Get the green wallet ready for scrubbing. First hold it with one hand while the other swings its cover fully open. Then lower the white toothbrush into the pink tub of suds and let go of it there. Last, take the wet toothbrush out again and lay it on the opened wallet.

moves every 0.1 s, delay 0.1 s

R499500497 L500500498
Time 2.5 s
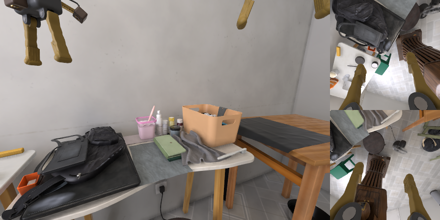C513 R550481314500600500592500461100e551422234 L434496327500600498592500461100e463415259

R499501498 L499501498
R499507498e505523518 L499507498e502515515
R500517498e505532518 L499516499e502524515
R500526497e505539518 L500526499e502532516
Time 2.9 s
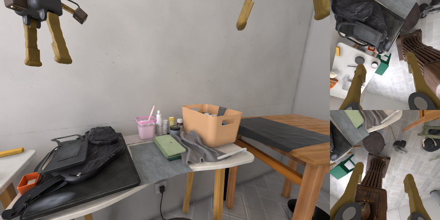C513 R550482314500600500592500461100e551422234 L434497327500600498592500461100e463415259

R500531498e504542518 L500531499e502535516
R500532498e504542517 L499532499e502535516
R499529498e504542517 L499529498e502534515
R499528498e505541517 L499527498e502534515
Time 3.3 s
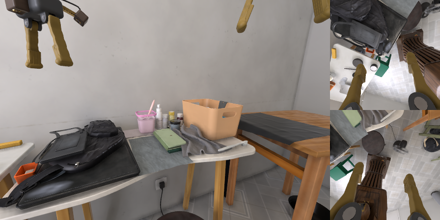C512 R549478319500600500592500460100e549416239 L433493333500600498592500460100e461409266

R499526497e505541517 L499526498e502533514
R500526497e505541517 L499525499e502534514
R500525498e504541516 L499525499e502534514
R500522498e504541517 L499521499e502533512
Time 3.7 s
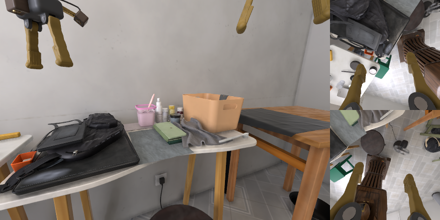C512 R550480318500600500592500460100e551419239 L435496332500600498592500460100e463412265

R499514498e504535517 L499514499e502527512
hold
L500501498
L500500498
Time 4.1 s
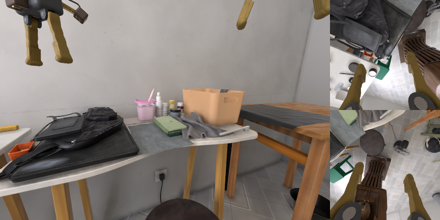C513 R554479316500600500592500460100e555420236 L438494329500600498592500460100e466412262

hold
hold
R492512505505503505460 L515507513504495500496
R485523512510507510460 L530513528508491500500
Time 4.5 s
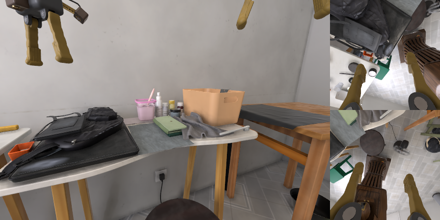C513 R554479316500600500592500460100e555420236 L438494329500600498592500461100e467412262

R479532519514510513460 L543518541511487500500
R477534521515511515460 L548520545513486500500e522523528
R475533521516511515460 L548520545514486500500e514520527
R475533521516511515468 L549520545514486499500e509519528
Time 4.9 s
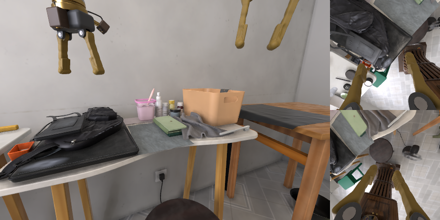C513 R547489322487598515586519453034e557420236 L451500342498600509596504474096e473416265

R476533522516511515500 L549520546514486499500e509522531
R476533522516511516500 L549520546514485499500e511525534
R476533522516511516500 L549520546514485499500e512529535
R476533521516511516500 L549520546514485499500e514533537
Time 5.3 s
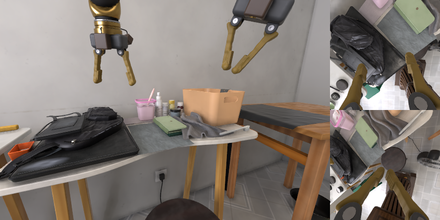C513 R540500330474590534575541448005e561421237 L467506357496597523599507490096e476421271

R476533521516511515500 L549520546514486499500e519540537
R477533522516511515500 L548520546514486499500e522545538
R477533522516511515500 L549519545514486500500e523551538
R476533522516511516500 L548519545514485500500e522557539
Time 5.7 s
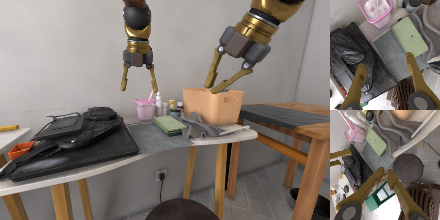C513 R532511338465578552560562449005e566426242 L483513372491593536599507507096e481429279

R476533521516511516500 L546521544514486500500e520563539
R477533521516511516500 L543523542514486499500e518569538
R478533521516511516500 L535528537513487499500
R479534522516511515500 L526533531512488500500
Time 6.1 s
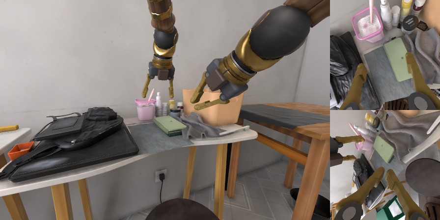C513 R525522345460561569541579455005e575439250 L498520387484587546597505524096e488443287

R481536523515511515500 L515542523511489500500
R483538523515511514500 L506546516510491500500
R485542523514510514500 L500535509508494500500
R488542522514509513500 L498520503
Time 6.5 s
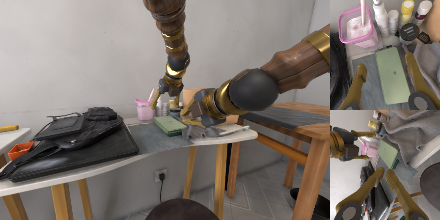C513 R518534353461542582523591465005e583464259 L503534395478582553593501537096e492462294

R493532516510507509500 L498506499502499500500
R497518508506504505500
hold
hold
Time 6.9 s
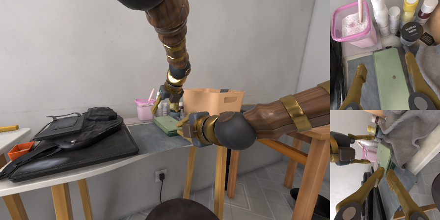C513 R516543358464530588512595473005e583488262 L503537397477580555592500538096e493467295

hold
hold
hold
R499498498
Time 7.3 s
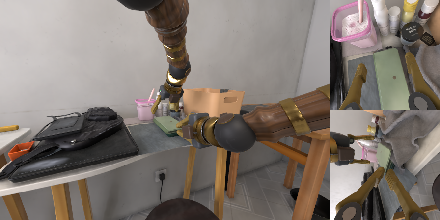C513 R516544358464529588511596473005e583489262 L503537397477580555592500538096e493467295

R499497497 L498498495
L498497495
hold
R499498498
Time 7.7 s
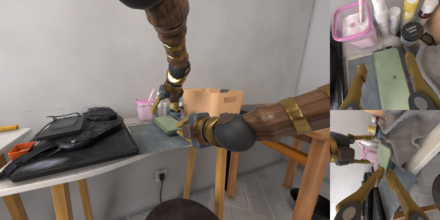C513 R516543358464529588511596473005e583489262 L503537397477580555592500538096e493466294

hold
hold
R497503503501500500500 L499506498
R495508508502501501500 L499513500
